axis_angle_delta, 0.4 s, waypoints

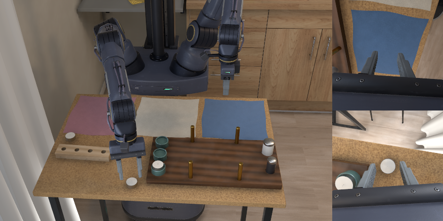R 720 -15 53, 27 6 -96, 24 -97 0, 50. L 344 298 146, 0 0 -100, -100 1 0, 41. Base. Camera 1626 215 1026, -79 -9 -61, -9 100 -3

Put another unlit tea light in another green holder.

right position: -0.1 0.0 -3.2; rotation: -0.14 0.24 -0.96 0.5
left position: 0.0 0.0 0.0
base: 0.0 0.0 0.0
